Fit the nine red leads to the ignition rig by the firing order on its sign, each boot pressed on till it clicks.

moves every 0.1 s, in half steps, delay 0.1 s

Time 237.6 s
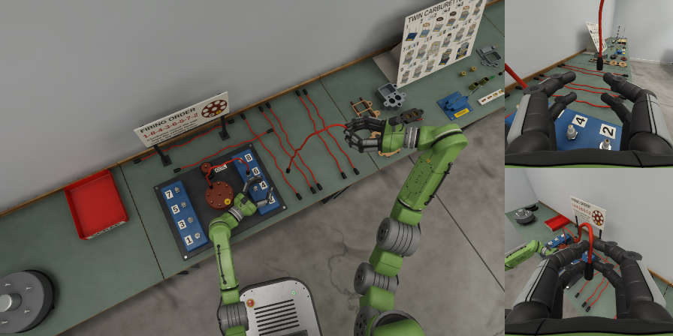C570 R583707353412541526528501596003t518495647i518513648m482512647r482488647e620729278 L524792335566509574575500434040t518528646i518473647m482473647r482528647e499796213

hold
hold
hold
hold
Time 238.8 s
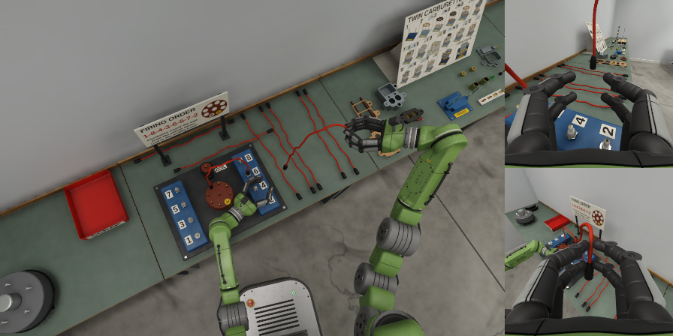C570 R583707353412541526528501596003t518495647i518513648m482512647r482488647e620729278 L524792335566509574575500434040t518528646i518473647m482473647r482528647e499796213

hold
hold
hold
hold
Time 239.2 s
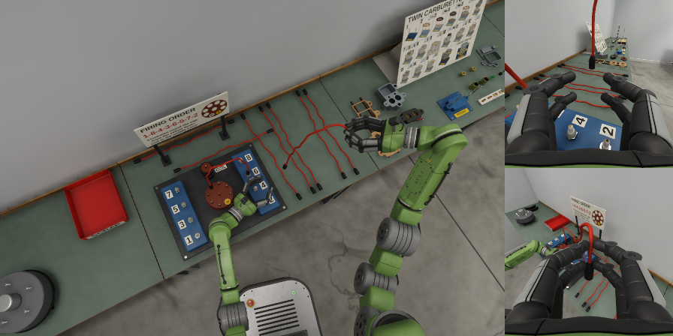C570 R583707353412541526528501596003t518495647i518513648m482512647r482488647e620729278 L524792335566509574575500434040t518528646i518473647m482473647r482528647e499796213

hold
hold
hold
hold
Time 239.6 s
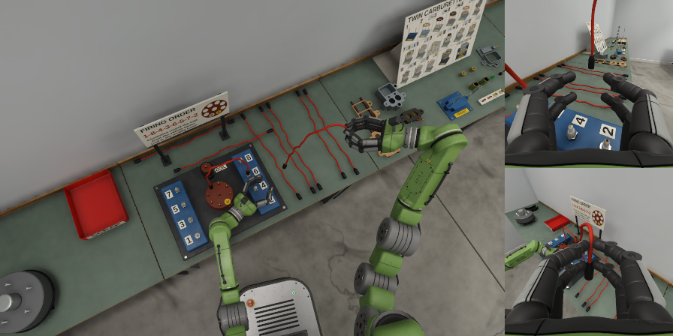C570 R583707353412541526528501596003t518495647i518513648m482512647r482488647e620729278 L524792335566509574575500434040t518528646i518473647m482473647r482528647e499796213

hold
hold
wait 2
L520486518503500498500t500498500i500503500m500503500r500497500
L540476538505500497500i500505499m500505499r500496499
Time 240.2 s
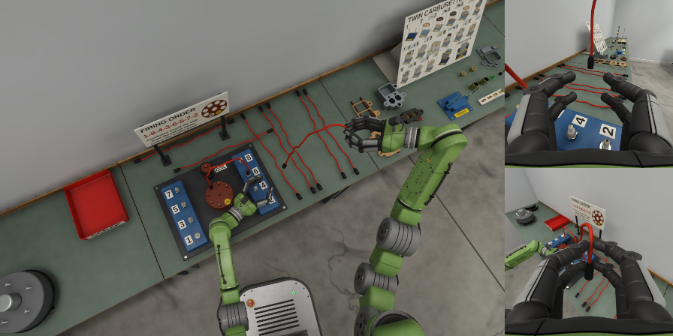C570 R583707353412541526528501596003t518495647i518513648m482512647r482488647e620729278 L524792335566509574575500434040t518528646i518473647m482473647r482528647e499796213

L546474543506500498500t500490497i500515495m500515495r500485496
L545474542508500497500t500497500i500502500m500502500r500498500
L539476536t500493499i500510498m500510498r500491498
L532480529503500498500t500503502i500494502m500494502r500505502
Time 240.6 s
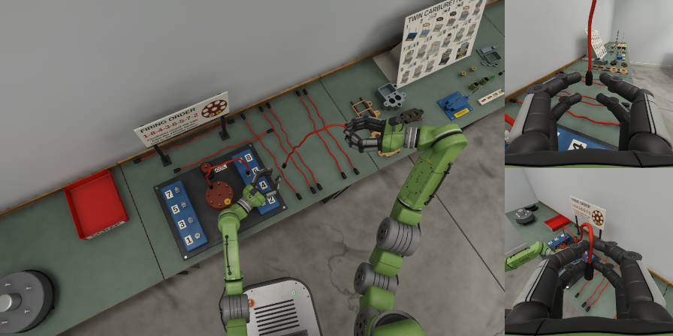C570 R583707353412541526528501596003t518495647i518513648m482512647r482488647e620729278 L534787344567504575575502433023t518521645i518482644m482482644r482519644e501794221

L522484521503500498500t500502501
L516490513503498498500
L509496506
L503496501
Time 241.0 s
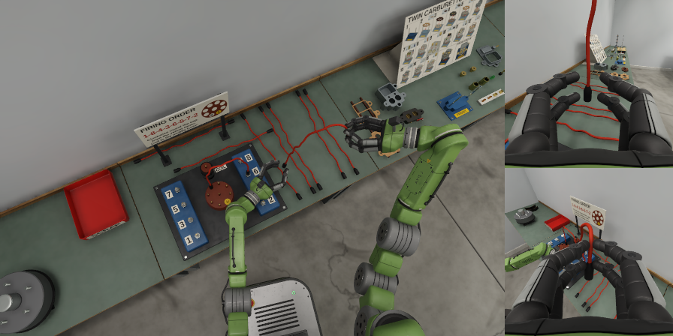C570 R583707353412541526528501596003t518495647i518513648m482512647r482488647e620729278 L540784350566501575575502434030t518523647i518477646m482478646r482523646e502792226

hold
hold
hold
hold
hold
L499498498
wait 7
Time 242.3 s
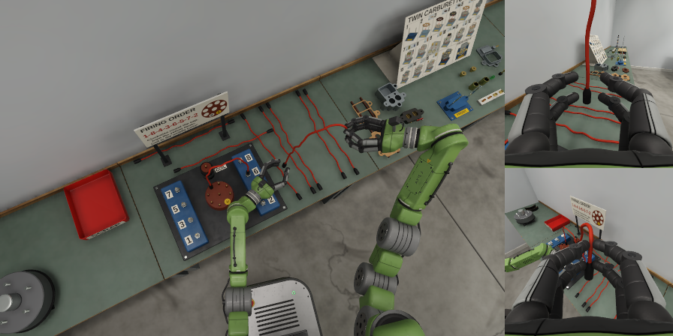C570 R583707353412541526528501596003t518495647i518513648m482512647r482488647e620729278 L540783350566501575575502434031t518524647i518476646m482477646r482524646e502792226

hold
L505498507499500503500t500495500i500504500m500504500r500495500
L510500518498500504500
L512500518498500504500t500495500m500504500
L511498512t500495500i500504500m500504500r500495500
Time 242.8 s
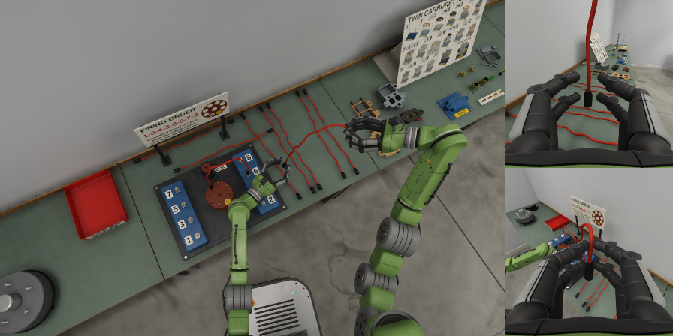C570 R583707353412541526528501596003t518495647i518513648m482512647r482488647e620729278 L542784353566503575575503434024t518519647i518479646m482479646r482520646e503791228

L506498505t500495500i500504500m500504500r500495500
L501500502t500495500i500504500m500504500
L500498500t500495500i500504500m500504500r500495500
Lt500495500i500504500m500504500r500495500
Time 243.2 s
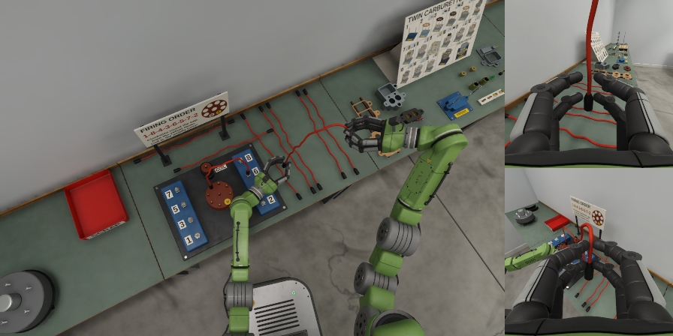C570 R583707353412541526528501596003t518495647i518513648m482512647r482488647e620729278 L543784355566504575575503434014t518514647i518483646m482484646r482515646e503790231

Lt500495500i500504500m500504500r500495500
Lt500495500i500504500m500504500r500495500
Lt500495500i500504500m500499500r500500499
Lt500495500i500504501m500499500
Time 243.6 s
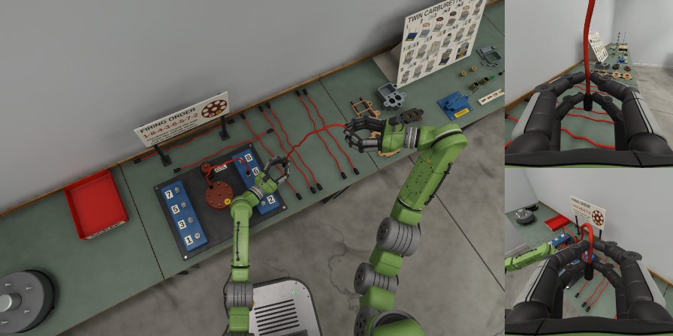C570 R583707353412541526528501596003t518495647i518513648m482512647r482488647e620729278 L543784355566504575575503434004t518508647i518488646m482486647r482512647e503790231

Lt500494499i500505500r500501499
Lt500493499i500506499
Li500508499
Lt500493496i500510496m500508497r500494498
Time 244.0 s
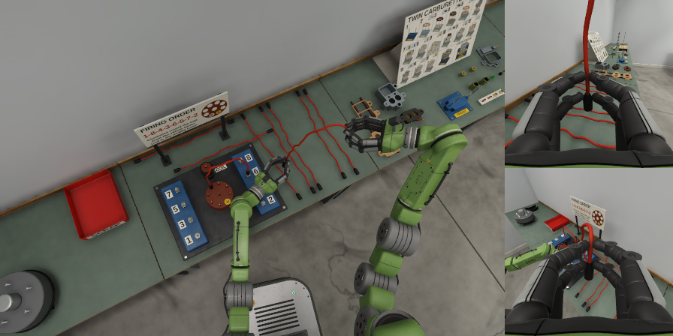C570 R583707353412541526528501596003t518495647i518513648m482512647r482488647e620729278 L543784355566504575575503434002t518506648i518488648m482484647r482513646e503790231

Lt500484491i500523489m500521491r500481492
Lt500477486i500532481m500530485r500472485
hold
Lt500476486i500533481m500528485r500473485
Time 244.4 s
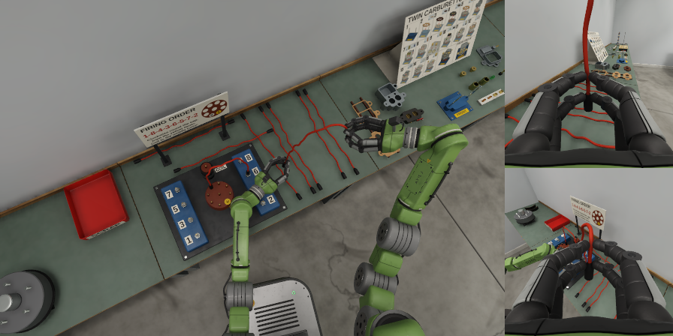C570 R583707353412541526528501596003t518495647i518513648m482512647r482488647e620729278 L543784355566504575575503434002t518507648i518489648m482488646r482510646e503790231

Lt500475486
Li500534480m500528485r500472485
Lt500475485m500529484r500472484
Lt500474485i500535479r500471484
Lm500530483r500471483
Li500536478
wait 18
R463526489501504502500 L463502474
R428552479503506505500 L429506452497498499500
R414560474503506505500 L416508444497496499500
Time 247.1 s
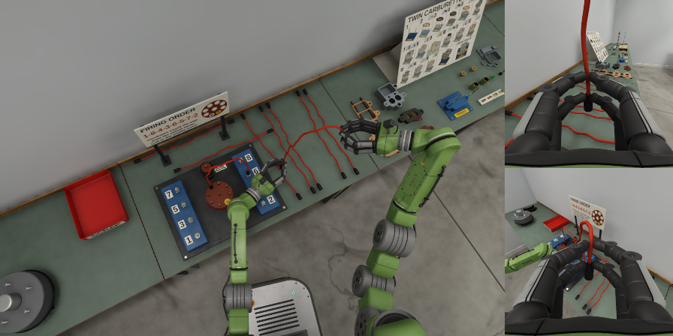C570 R578712352412540528530501595003t518495647i518513648m482512647r482488647e618732277 L538785352566504575575503434002t518506648i518489648m482488646r482510645e502791229

R414560474503506505500 L415504446500496500500
R419562477502506506500 L418506447498498501500
R420564479502506506500 L421508447498498501500
R420564479502506506500 L419506449500496500500
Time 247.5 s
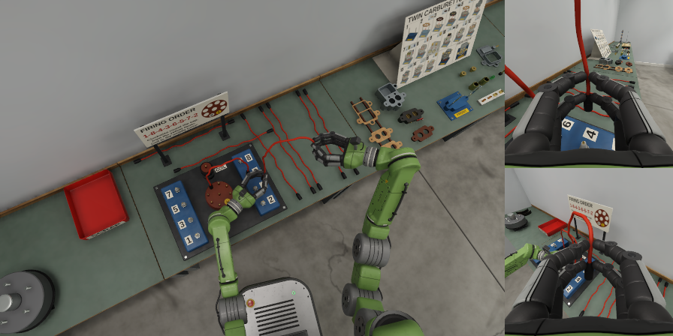C570 R560725348413536533535500594003t518495647i518513648m482512647r482488647e608752270 L520786340564506577577502436002t518506648i518489648m482488646r482510645e498794218

R419562477502506506500 L418508447500496500500
R419562477503506505500 L418508447497498499500
R420564479502508503500 L417506450
R422564481502508503500 L419502456498502501500
